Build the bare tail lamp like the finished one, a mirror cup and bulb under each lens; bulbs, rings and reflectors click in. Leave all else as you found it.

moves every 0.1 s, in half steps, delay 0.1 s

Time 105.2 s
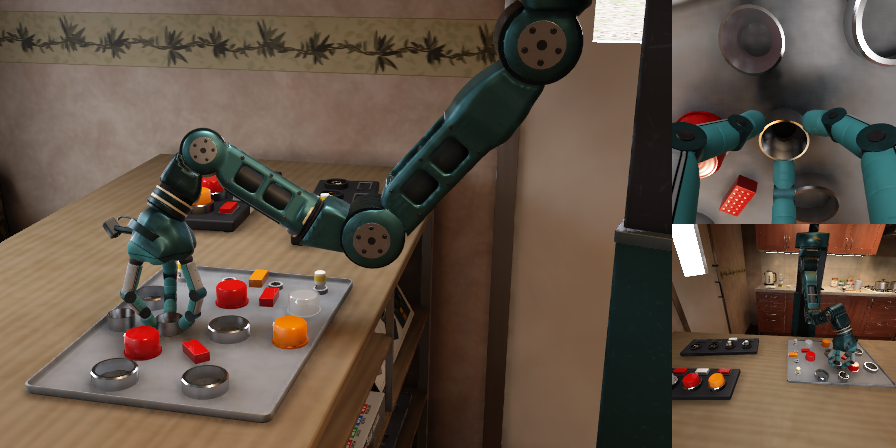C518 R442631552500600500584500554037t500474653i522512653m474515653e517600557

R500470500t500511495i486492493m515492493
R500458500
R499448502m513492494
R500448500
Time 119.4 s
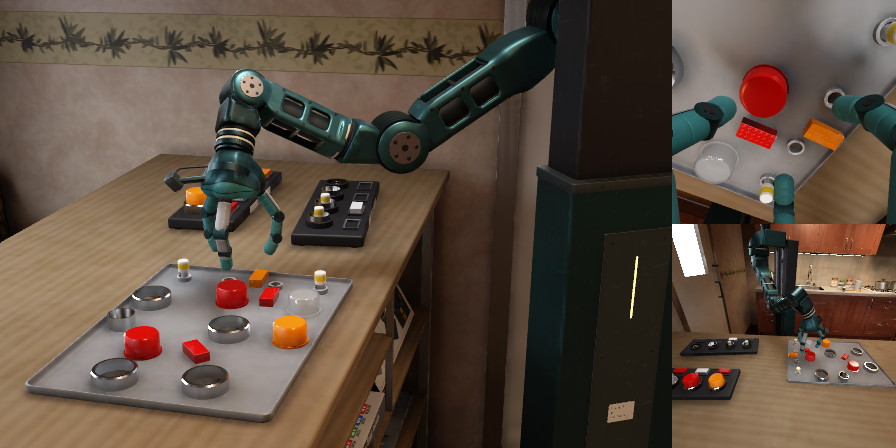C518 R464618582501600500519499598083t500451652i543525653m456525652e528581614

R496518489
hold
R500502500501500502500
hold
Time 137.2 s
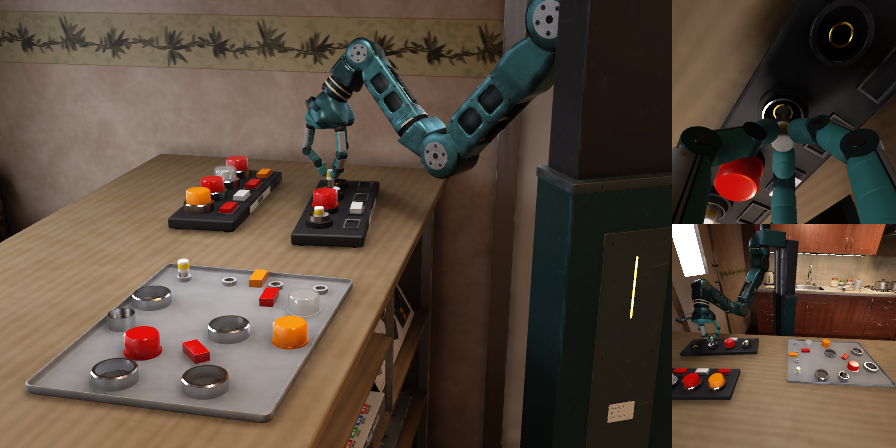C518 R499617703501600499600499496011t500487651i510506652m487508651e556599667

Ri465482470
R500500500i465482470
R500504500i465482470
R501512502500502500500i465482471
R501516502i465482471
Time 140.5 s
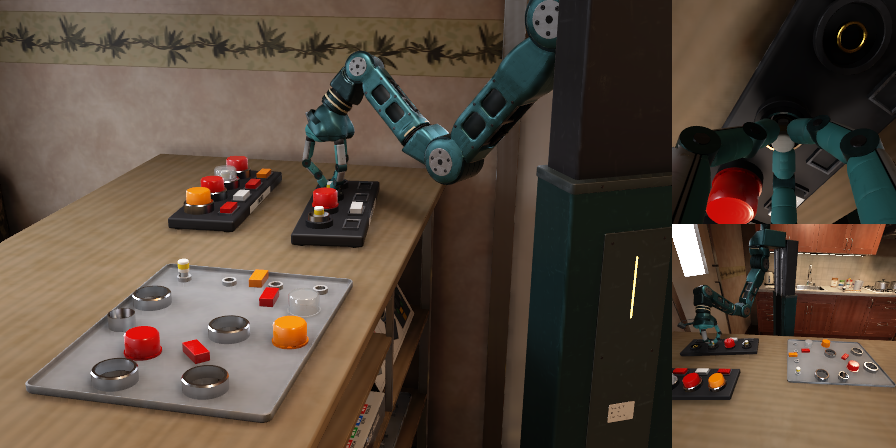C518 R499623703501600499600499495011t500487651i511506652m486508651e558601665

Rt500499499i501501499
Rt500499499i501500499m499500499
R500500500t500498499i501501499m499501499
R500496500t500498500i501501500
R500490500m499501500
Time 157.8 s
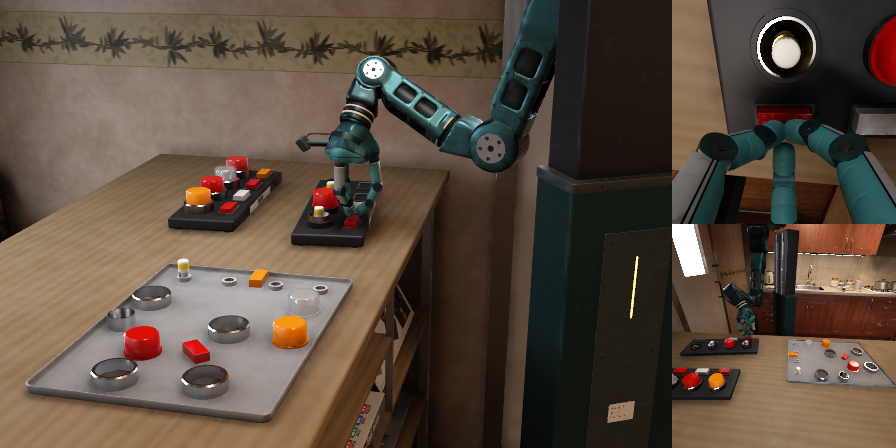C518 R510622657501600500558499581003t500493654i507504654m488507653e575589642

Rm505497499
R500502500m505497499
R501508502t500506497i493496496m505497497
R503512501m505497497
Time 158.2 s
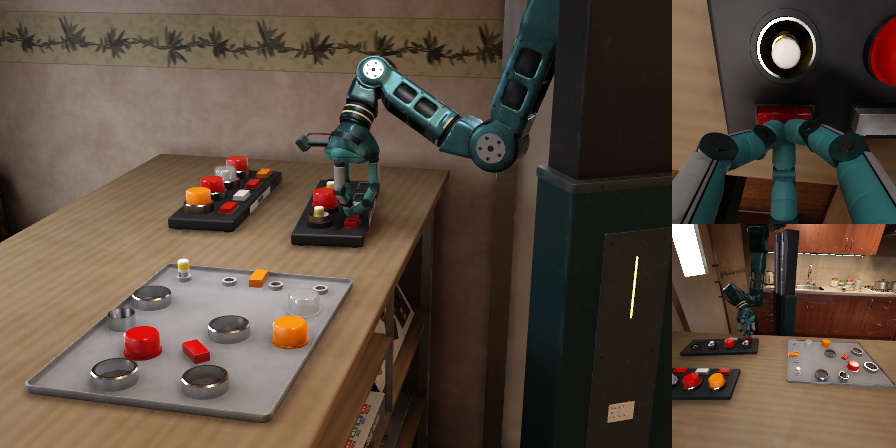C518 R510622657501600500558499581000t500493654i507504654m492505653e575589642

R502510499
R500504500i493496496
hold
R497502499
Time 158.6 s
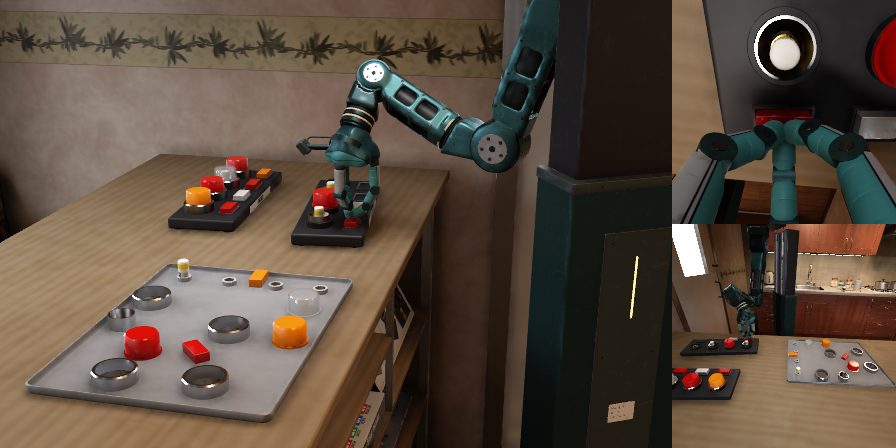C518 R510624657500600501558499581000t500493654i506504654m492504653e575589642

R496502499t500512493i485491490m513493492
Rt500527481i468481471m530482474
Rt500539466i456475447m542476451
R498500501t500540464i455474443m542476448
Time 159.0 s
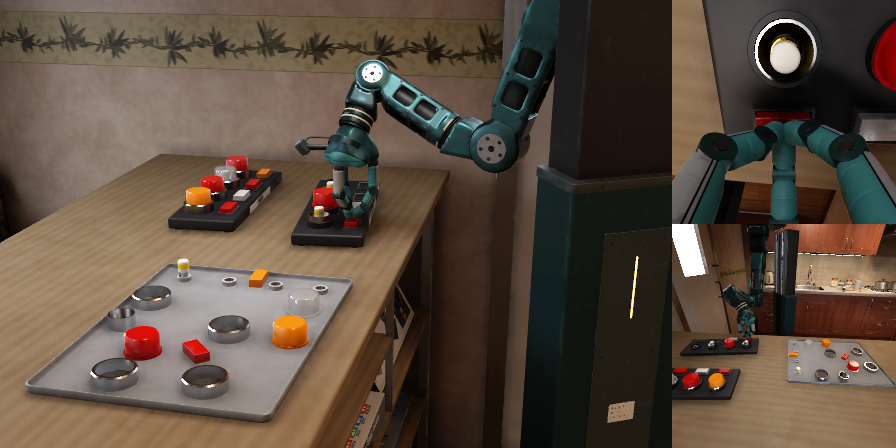C518 R510624657501600501558499581000t500494653i506503653m494503652e575589642

R500494500
R500488500i456474444
R500490500t500539465m541476450
hold
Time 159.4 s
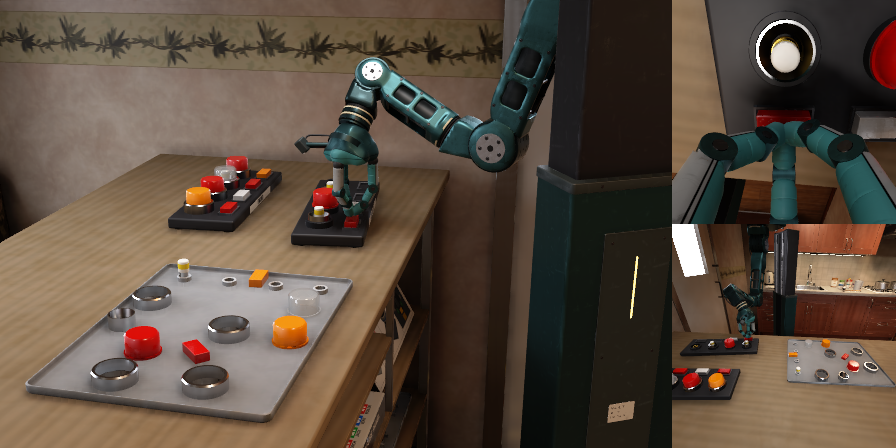C518 R510623657501600501559499581000t500495652i505503652m495503651e574589642

Rt500537467i458476448m539477453
Rt500532474i462478458m535480463
Rt500527479i467481467m529483471
R500508500t500521484i473485476m523487479
R500516500t500515489i480489484m516491487
R500520500t500509494i488493492m508495494
R500520500t500502499i497498498m500500499
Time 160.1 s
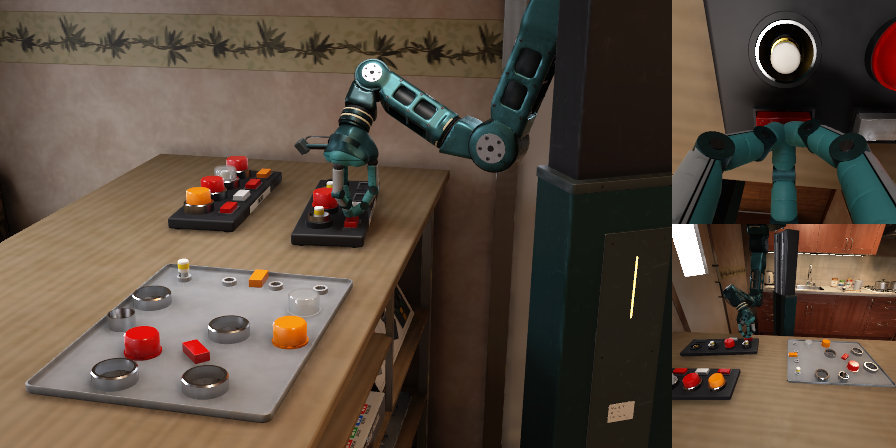C518 R510624657501600500558499581000t500494651i505503652m494503650e575589642

R502526499t500509495i489494493m508495494
R500532500t500524484i471483475m527484477
R500534500t500536470i459476452m540477455
R500534500t500538468i457475448m540477452
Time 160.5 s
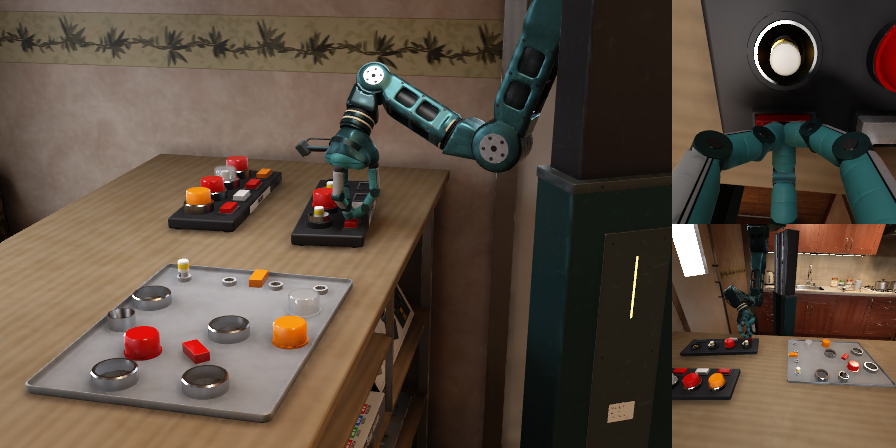C518 R510625657499600501558500581000t500494651i506503651m494504650e575589642

Rm540477453
hold
Rt500499502i499500502m499501503
hold
R501530502
R501512502t500502502m502499502
R501492502i498499501
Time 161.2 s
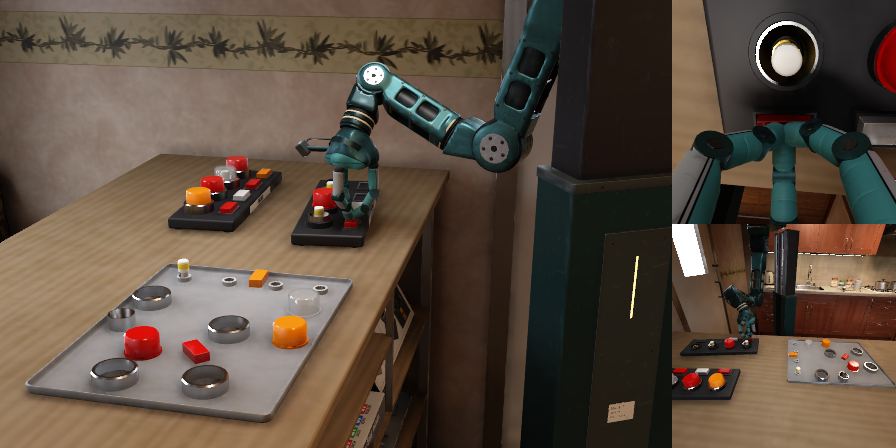C518 R510625657499600501558500581000t500494651i506503651m493504651e575589642

R500480500m504498500
R500474500t500519488i476486483m522487483
R504480499t500525484i470483476m529483477
Rt500533475i462478462m537479463
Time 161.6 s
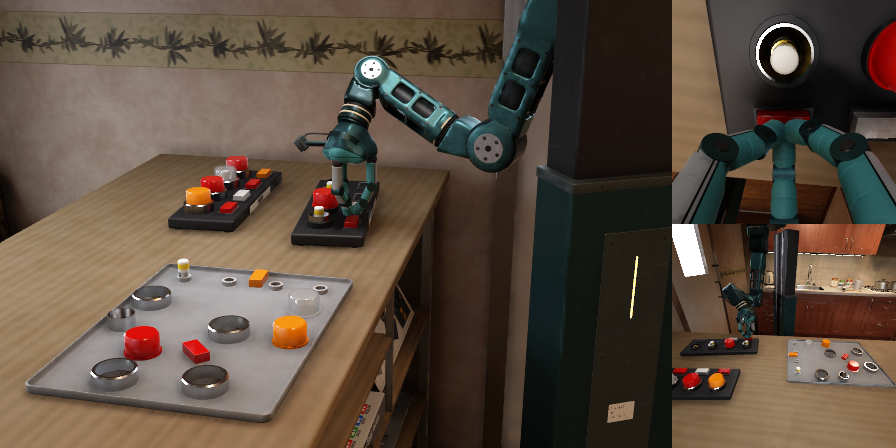C518 R509621657501600500558499581000t500493654i506504654m494504653e574589643

Rt500539467i456475448m542475450
Rt500537469i458476451m541476453
hold
Rt500535471i460477455m539478457
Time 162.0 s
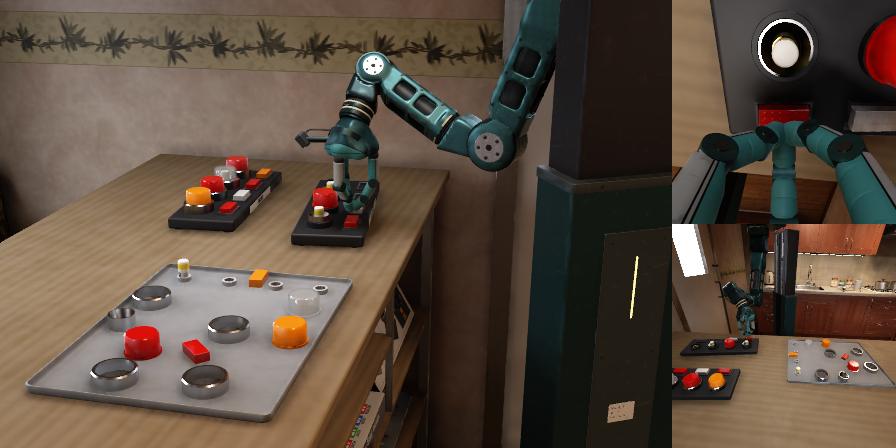C518 R510620657501600500558499581000t500495653i505503653m495503652e574588643

Rt500531475i463479461m535480463
Rt500526480i468481469m531482471
Rt500522484i473484476m526485477
Rt500494500i505503500m494503498
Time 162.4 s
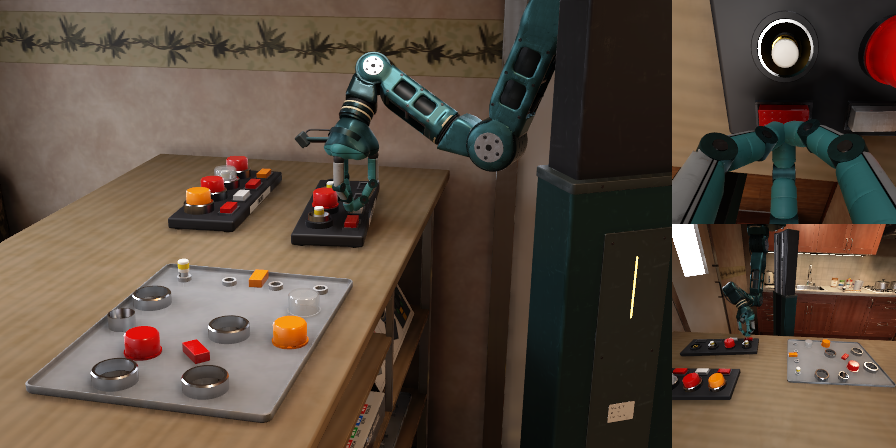C518 R510620657501600500558499581000t500494652i505503653m495503652e574588643

Rm487507500
Rm487507499
Rt500498500m484509501
Rm483510501
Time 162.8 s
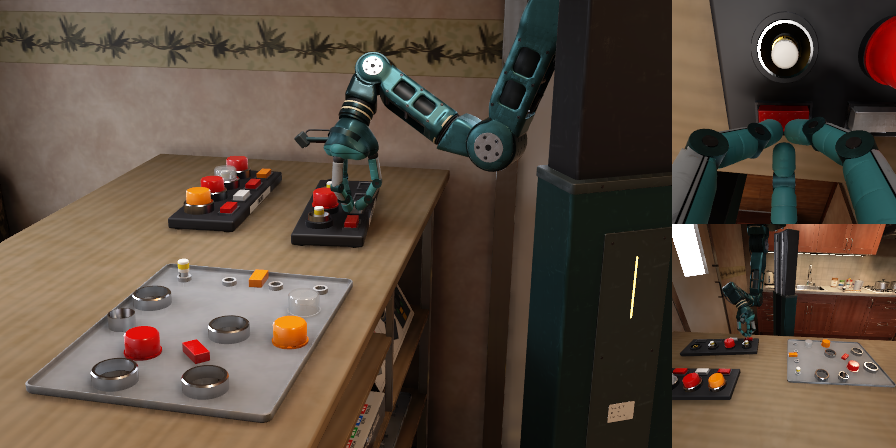C518 R510620657501600500558499581009t500489652i509505652m486508651e574588643

Ri499500500m481511502
Rt500501500
hold
hold
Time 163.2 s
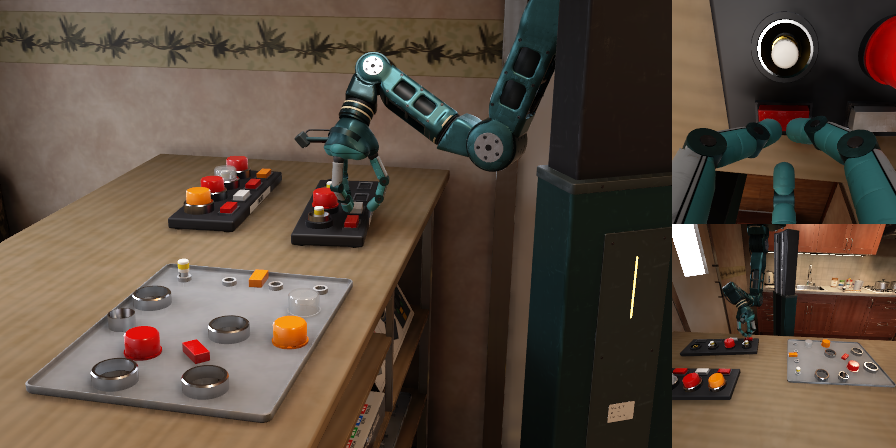C518 R510620657501600500558499581024t500489652i510506653m466519653e574588643

hold
R500496500
R500492500
R498486501
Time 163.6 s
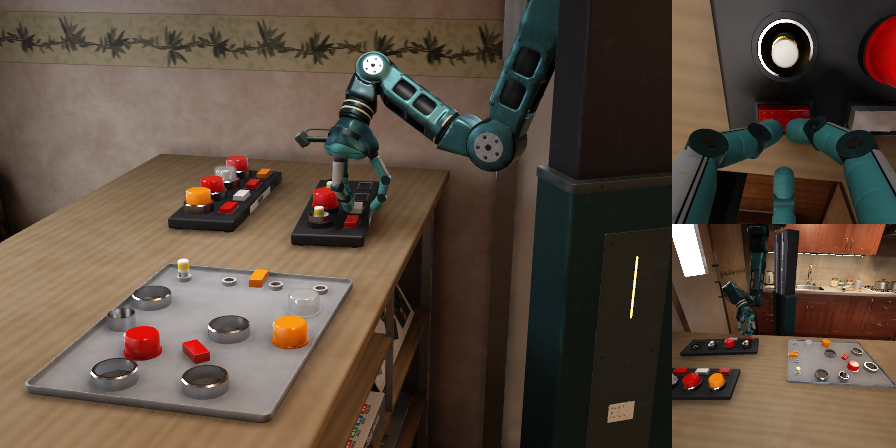C518 R510620657501600500559499581025t500490652i509505653m464521653e574588643

R497480499
R491472486
R479466469
R464470449500498500500
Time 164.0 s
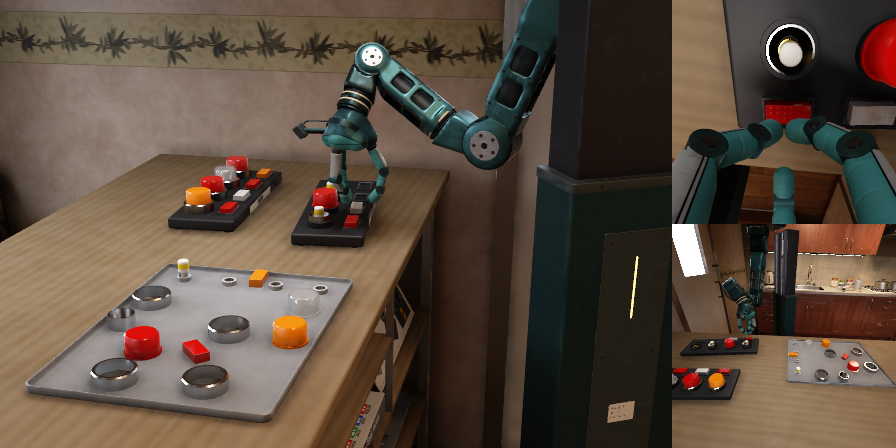C518 R508615655500600500558499581025t500490652i509505653m463521653e572588643

R452480432500496500500
R441490418
R437498413
R436502410
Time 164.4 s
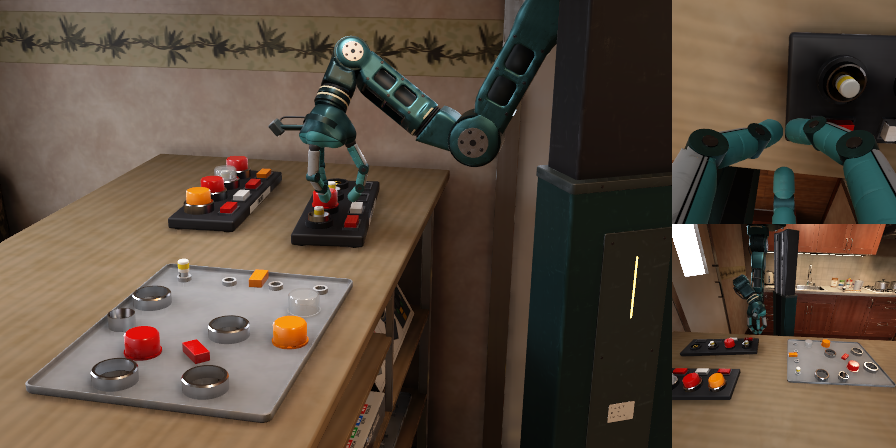C518 R498611640501600501557499582025t500490652i509505653m463521653e564585640

R436504410499502503500
R437506412499504503500
R437508412498504501500
R434508410498506501500
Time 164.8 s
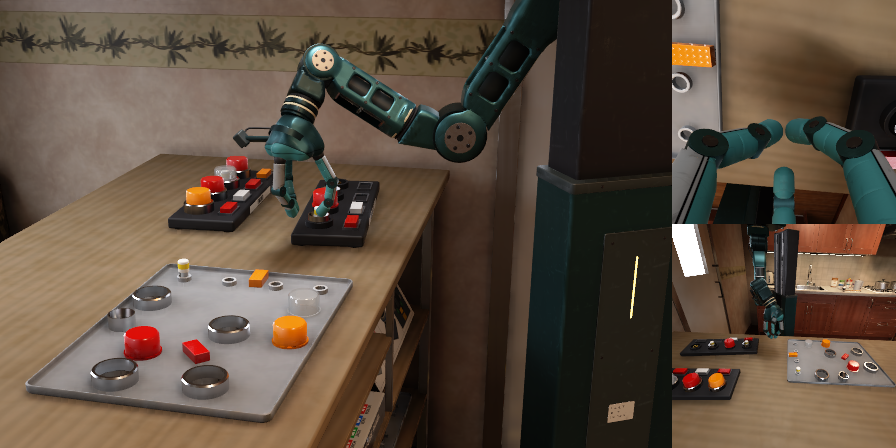C518 R484612621501600501559499581026t500490652i509505653m463521653e556582633

R437510413499508503500
R446520425499508503500
R457528441501506502500
R473528463501504502500
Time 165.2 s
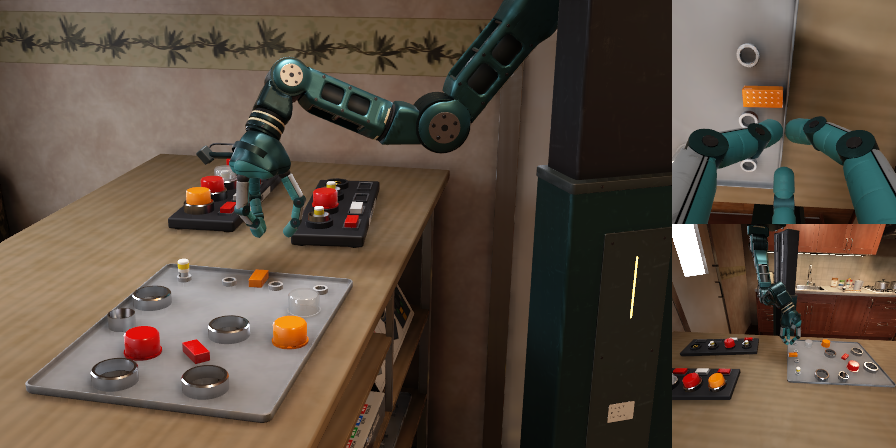C518 R472616604501600500562499578026t500490652i509505653m463521653e546576625

R488524483
R497514497
hold
hold
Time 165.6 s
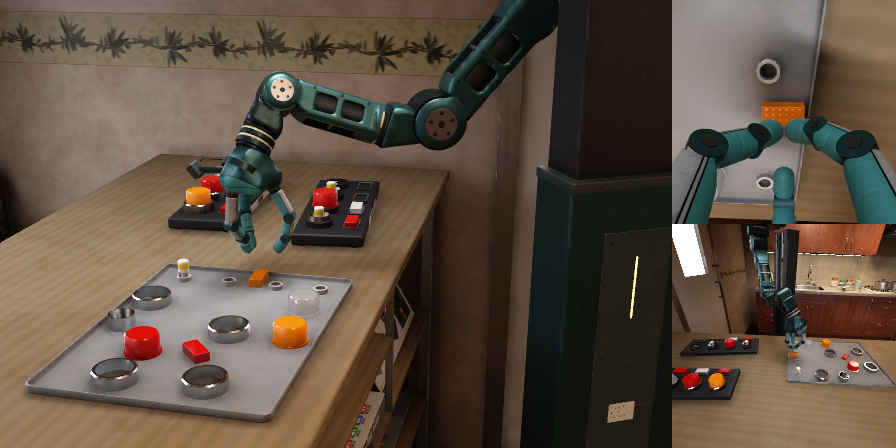C518 R469620600500600501563499577025t500490652i509505653m463521653e544574623

R492508503500502500500
R486518503
R486532503
R492542503
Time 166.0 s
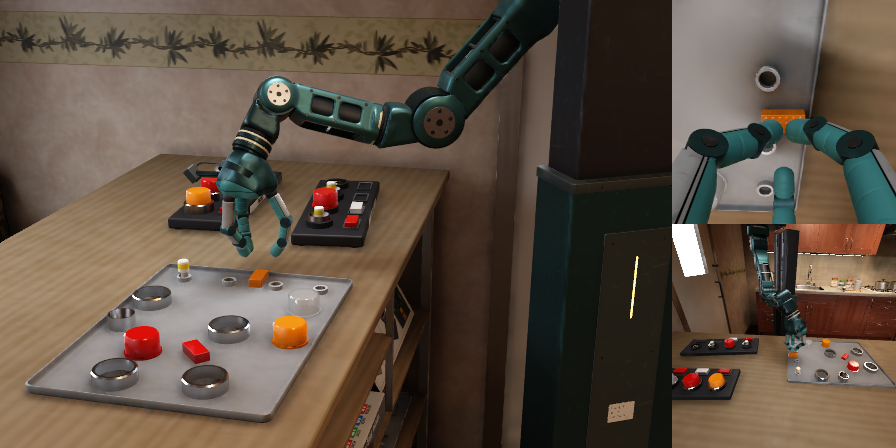C518 R467622600500600501564499577025t500490652i509505653m463521653e543573623

R499546503
R500542500
R502528499
R502514499
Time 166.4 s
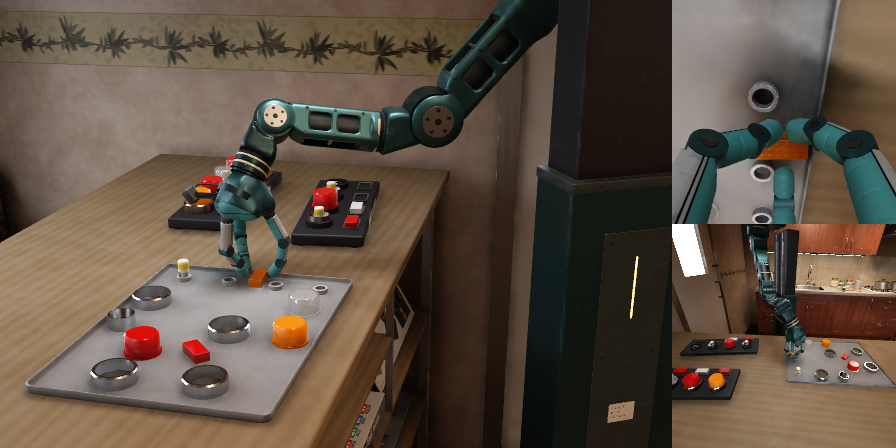C518 R467631600501600501564499577026t500490652i509505653m463521653e543573623

R500506500
hold
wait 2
Rm502499501
hold
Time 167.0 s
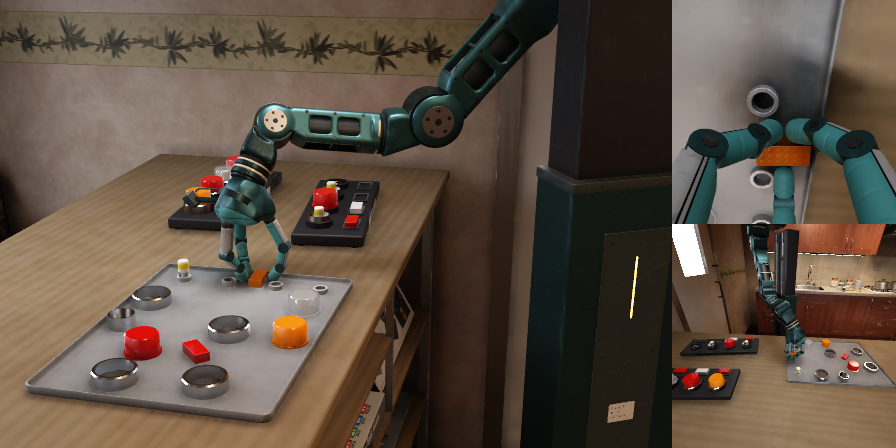C518 R466633600500600501564499577026t500490652i509505653m463521653e543573623

hold
Rm502499501
hold
Rm502499501
hold
Rm502499501
hold
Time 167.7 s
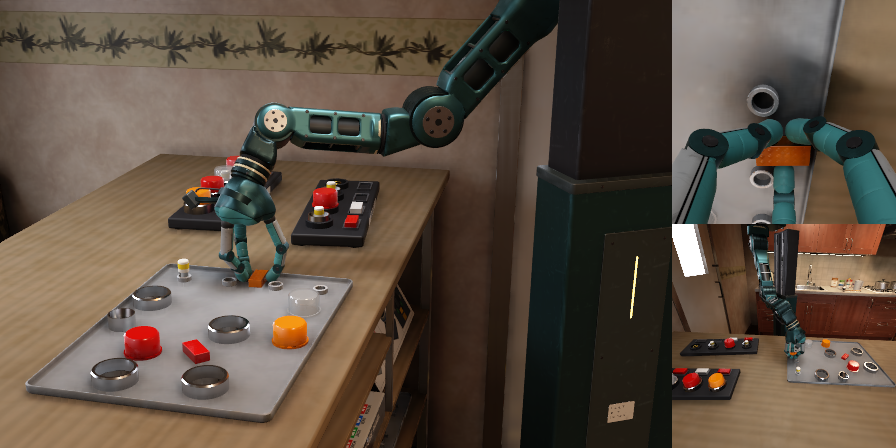C518 R466633600500600501564499577023t500490652i509505653m467519655e543573623

Rm502499500
Rm503498500
Rm503498500
Rm503498500
Rm503498500
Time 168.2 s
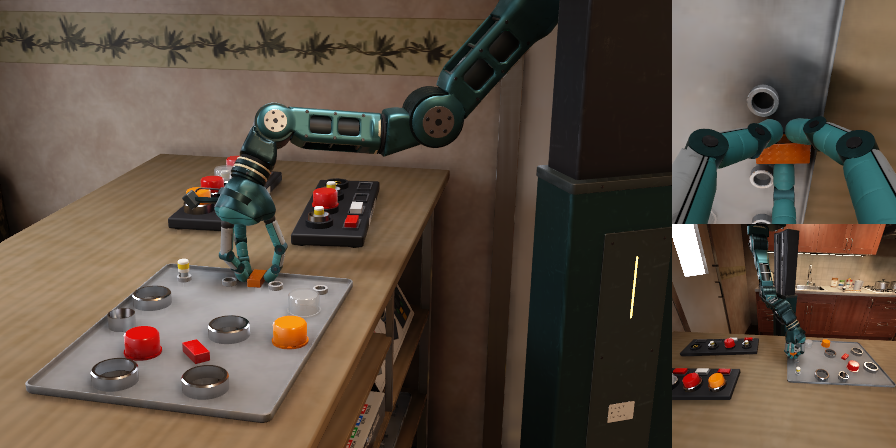C518 R466633600500600501564499577020t500490652i509505653m470517655e543573623

Rm503498500
Rm503498500
Rm504498499
Rm504498499
Rt500500501
Rt500501500i499499499
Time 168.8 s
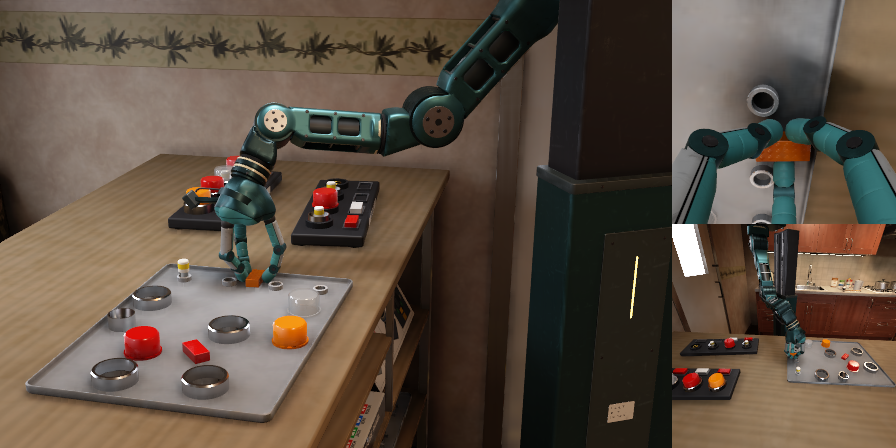C518 R466633600500600501564499577018t500489652i509505653m473516655e543573623

Rt500502500
Ri498499499
hold
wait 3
R500496500
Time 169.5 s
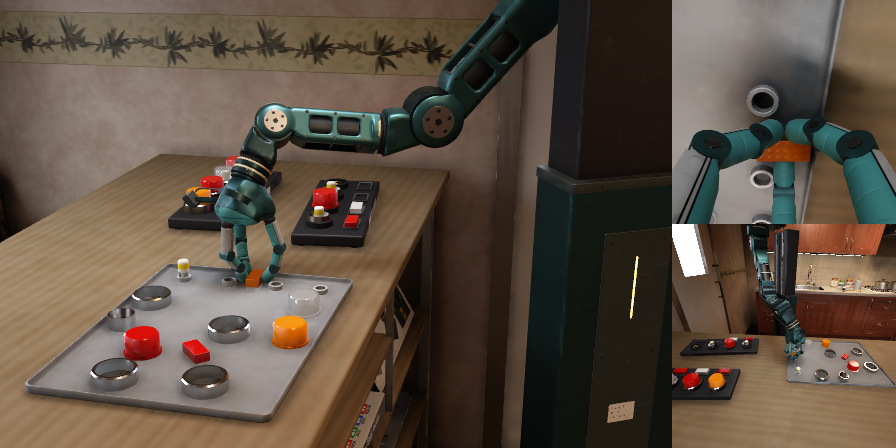C518 R466632600500600501564499577017t500490653i509505652m473516655e543573623

R500490500
R500480500
R501472504
R494468519
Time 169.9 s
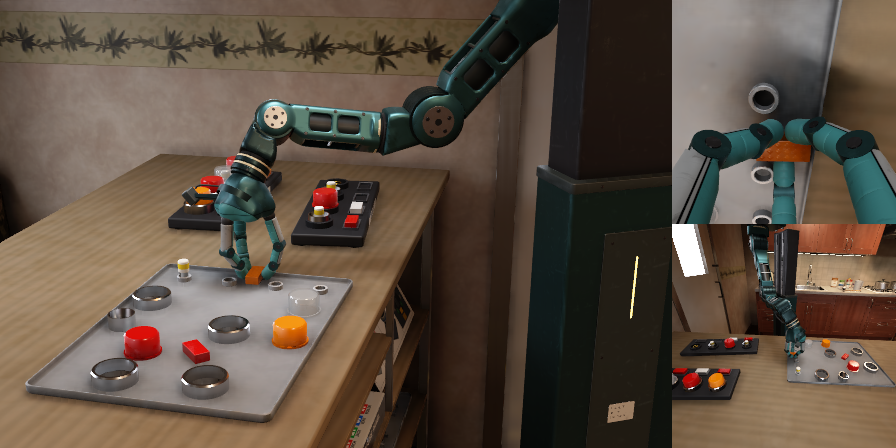C518 R466630600500600501564499577017t500490653i509505652m473516655e543573623

R487470538
R480472559
R475478578
R474482593
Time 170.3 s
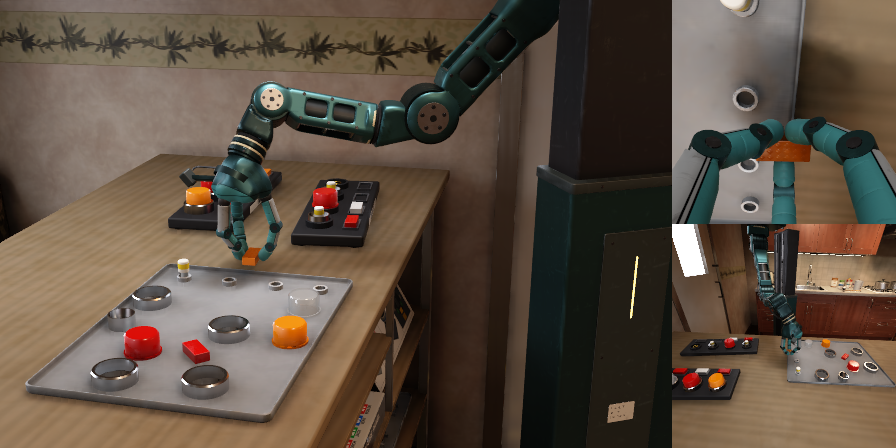C518 R464624608500600501564499577017t500490653i509505652m473516655e541571626

R477486602500498500500
R482484605500498500500
R489484605
R496486607
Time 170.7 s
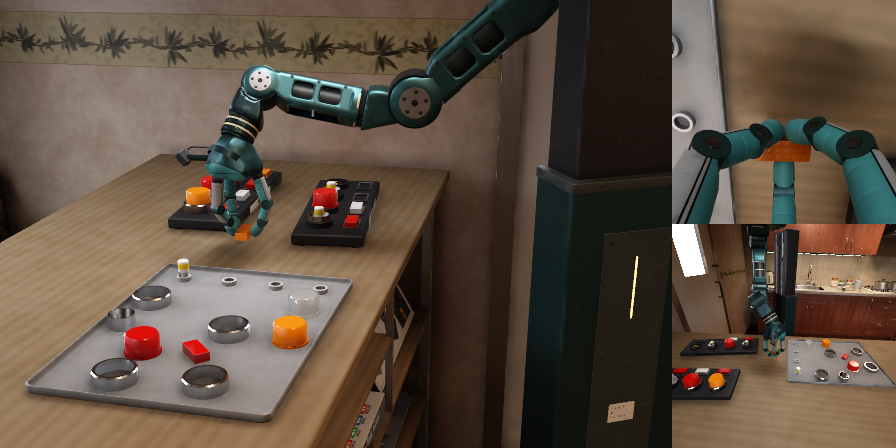C518 R459621628500600500563500577017t500490653i509505652m473516655e536567636

R501486605502498499500
R508486605
R512488606
R520490605
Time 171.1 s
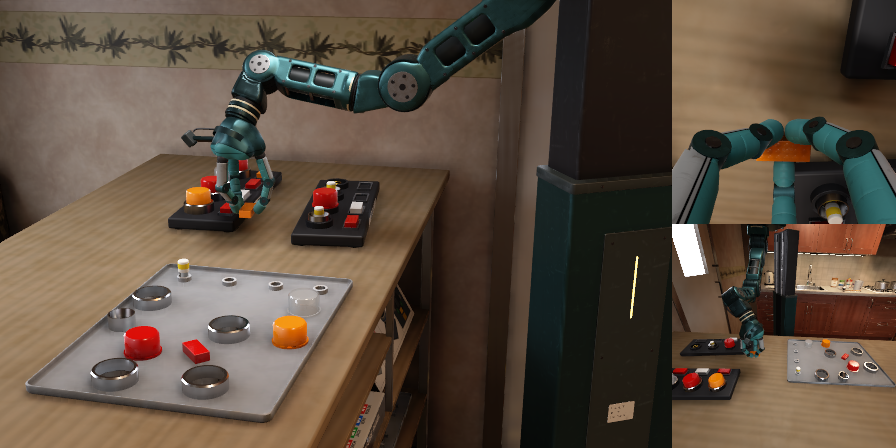C518 R459618651501600501563499578017t500490653i509505652m473516655e534562647

R529490604499498498500
R536488602
R539488599
R547490596
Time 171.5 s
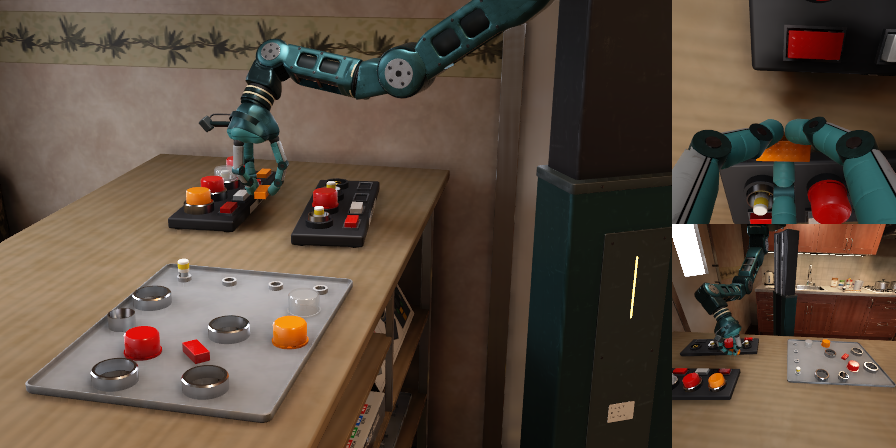C518 R465615673501600500562499579017t500490653i509505652m473516655e535558659

R554490592502498499500
R561490587
R566490583
R569492580
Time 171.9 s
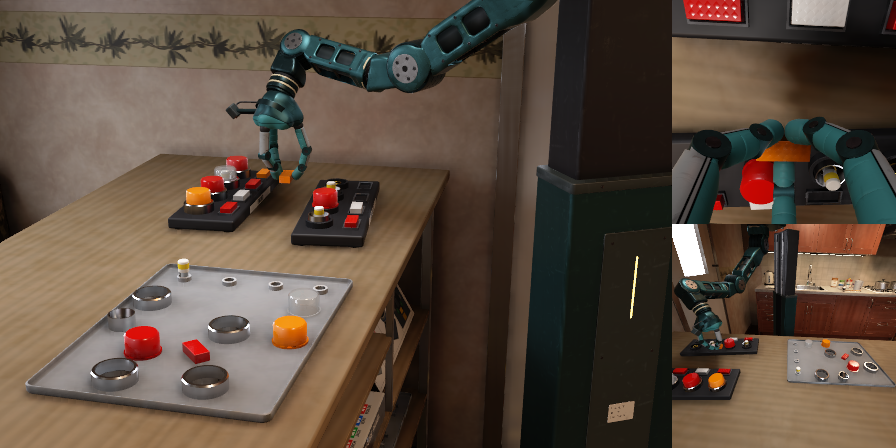C518 R476613693501600501561499579017t500490653i509505652m473516655e541558669

R574496576
R580498570499498498500
R585500566
R585510560501498497500
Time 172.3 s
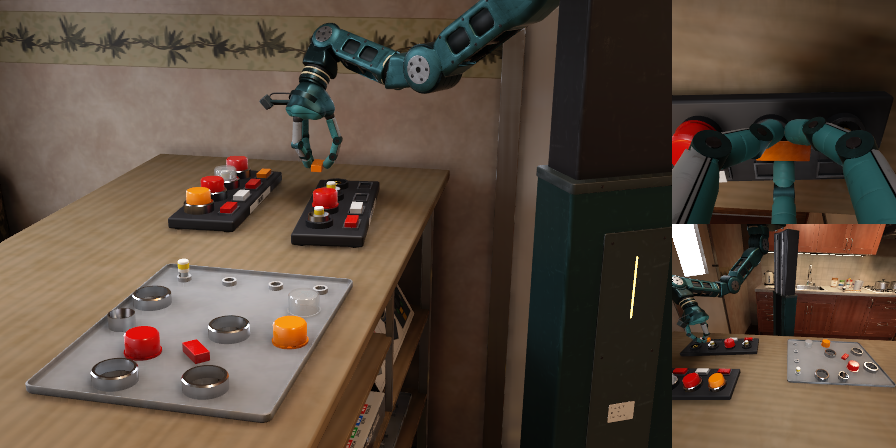C518 R492612709501600501561499579017t500491653i508505652m473516655e549560677

R584522554
R573534541
R556540530
R535536516
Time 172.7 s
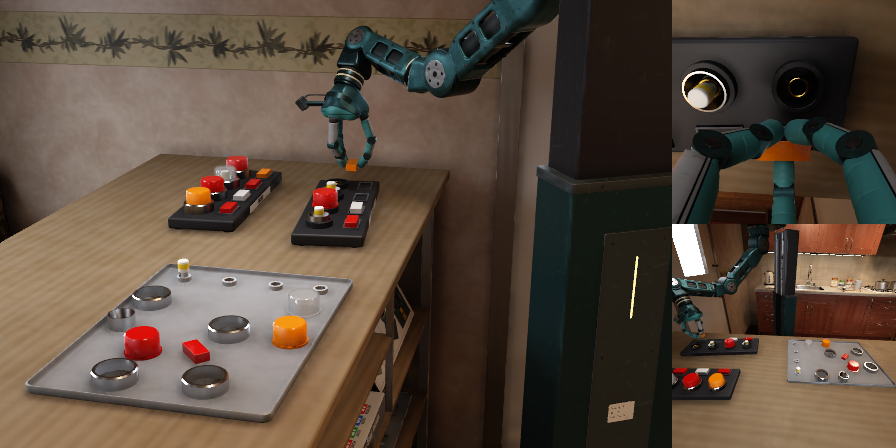C518 R509616721502600501560498580017t500491653i508505652m473516655e558564682

R515526508
R505514503
hold
hold
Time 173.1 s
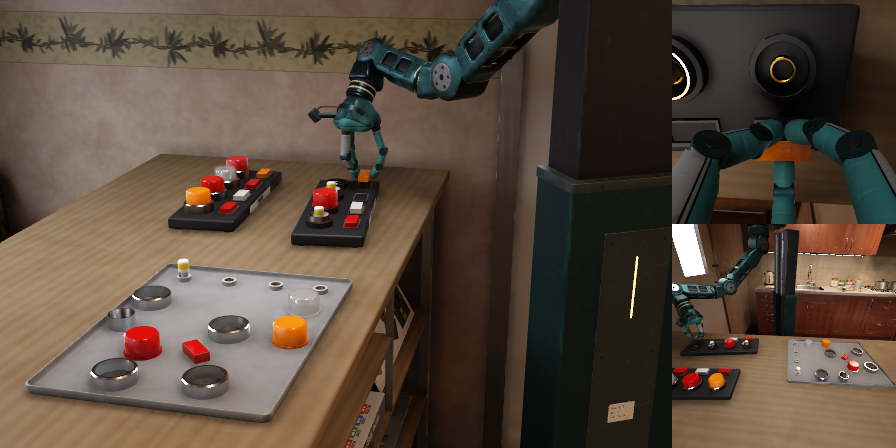C518 R514622723502600501560498580017t500491653i508505652m473516655e561565682

R500500500
hold
R502506499498498501500
R501512497497496499500
R502514499
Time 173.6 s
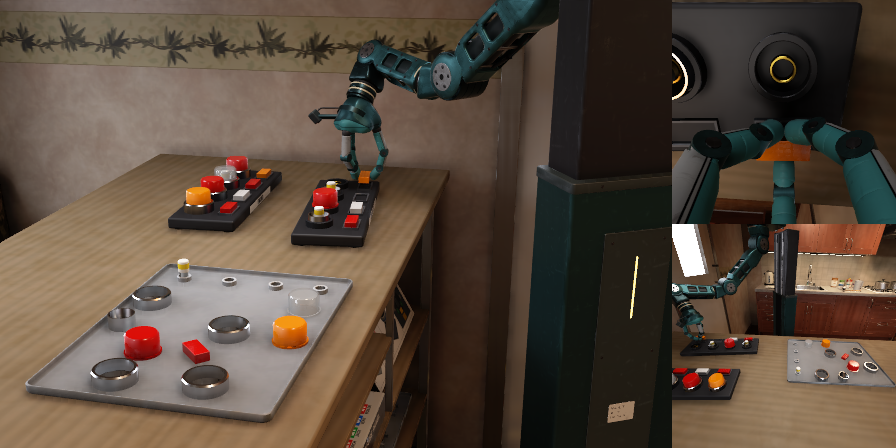C518 R514623723502600500559498581017t500491653i508505652m473516655e561565682

R500514500
R500512500
R500510500
R500506500
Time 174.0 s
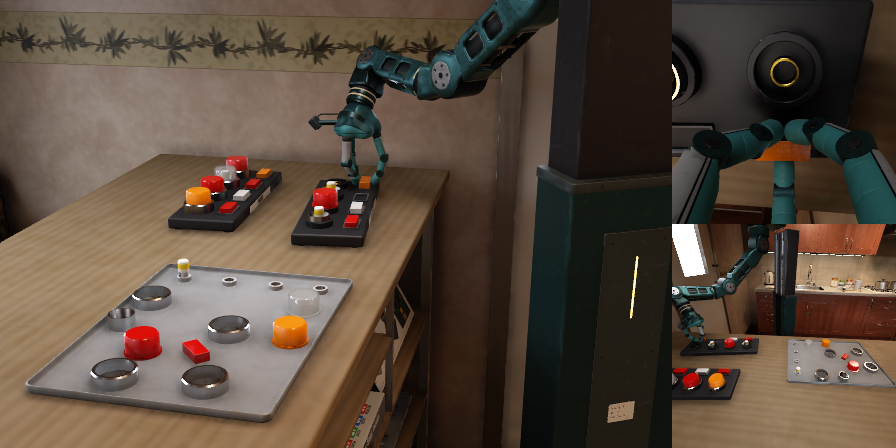C518 R514626723503600500559498581017t500491653i508505652m473516655e561564683

hold
Rt500499499i501500500
hold
Ri501501501m498501499
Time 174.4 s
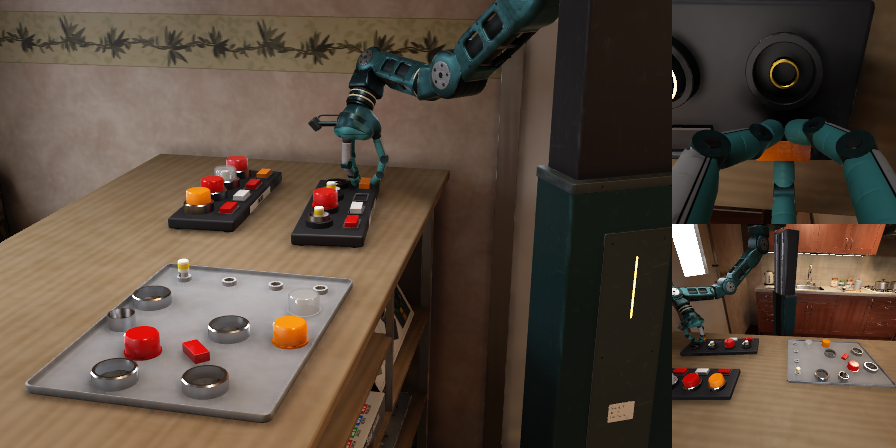C518 R514627723503600500559498581017t500490652i509505652m473516655e561564683

Rt500498500
Rt500498501
Rt500500501i500500501m498501499
Ri499500500
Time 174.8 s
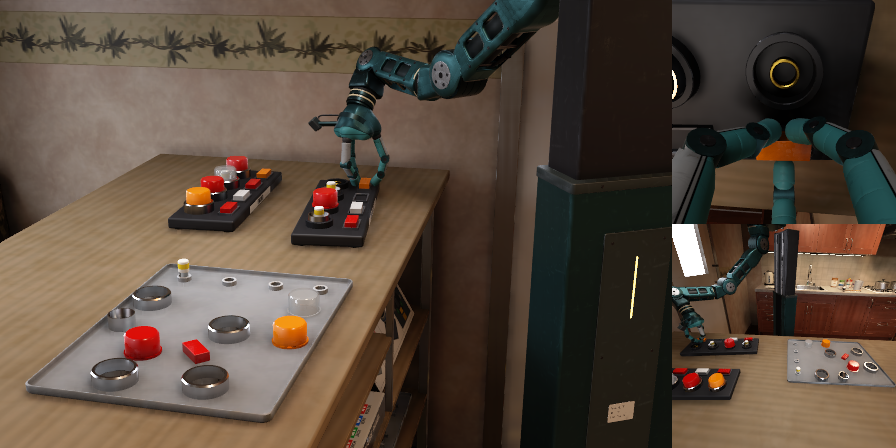C518 R514627723503600500559498581020t500488652i509505653m471517654e561564683

hold
Ri499500499m498501499
Rt500502499i500500499
Rm499500499
Rt500502499
hold
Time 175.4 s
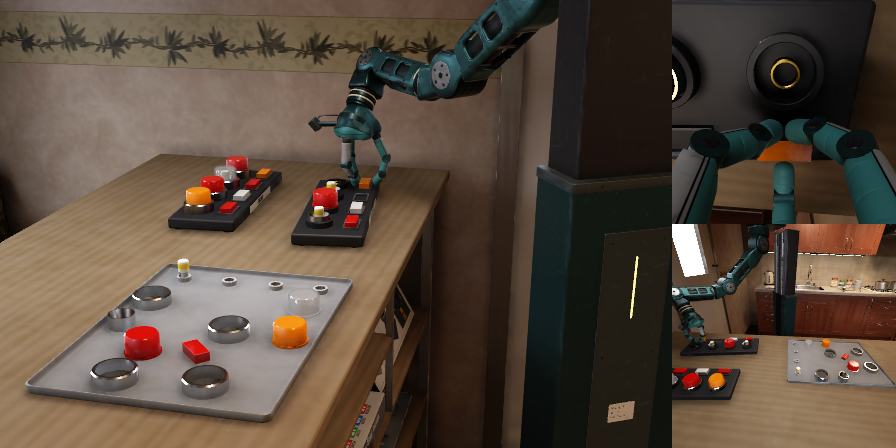C518 R514627723503600500559498581021t500490652i509505652m469518653e561564683

Rt500501500
Rt500500501
Rt500499501
R500496500t500498501
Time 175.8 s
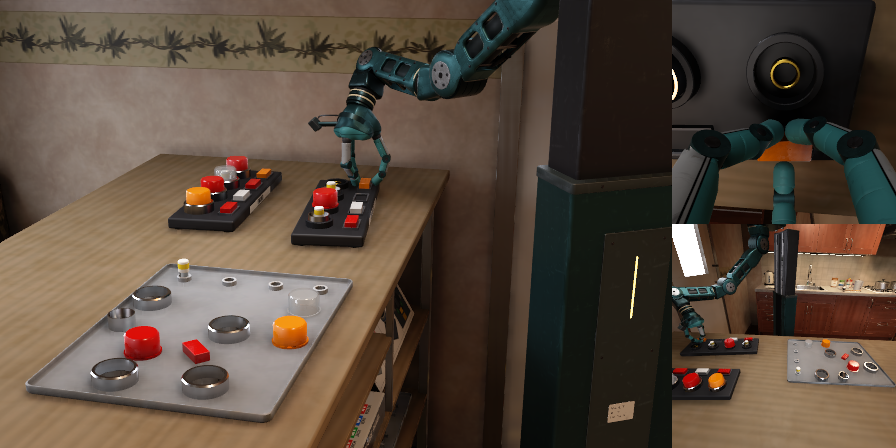C518 R514627723503600500559498581020t500491653i509505652m469518653e561564683

R498490501t500497501
R498482501
R498476501t500500499
R500482500t500501499
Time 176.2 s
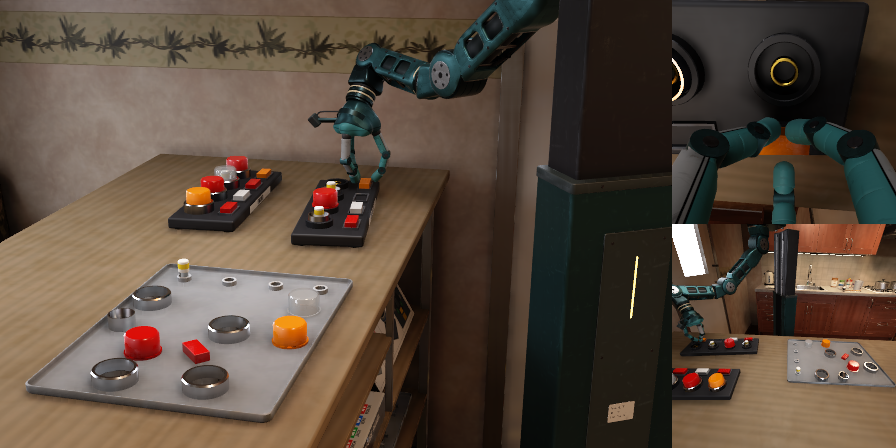C518 R514624723503600500559498581022t500488654i509505652m469518653e561564683

Rt500502499
hold
hold
R510500499501500502500t500505500i496498500m504497500
R520500497499500504500
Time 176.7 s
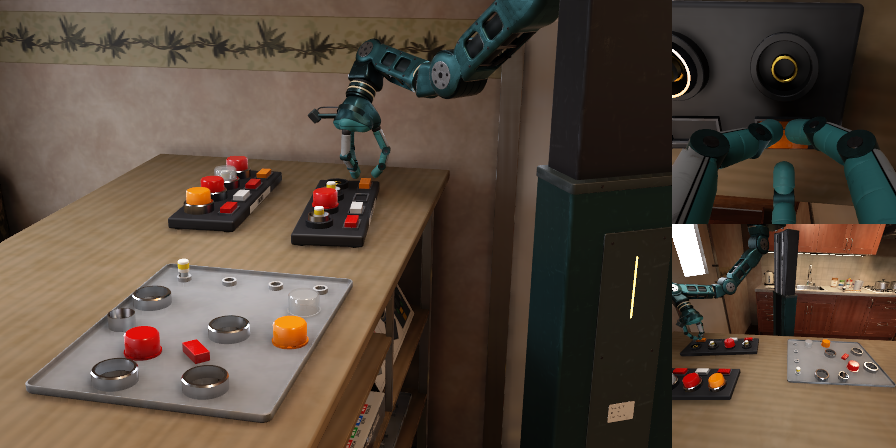C518 R514622723503600500559498581021t500490652i509505652m469518653e561564683

R524500496t500505500m504497500
R518502498501500502500i496498500m505497500
R510508499
R504516499m504497500
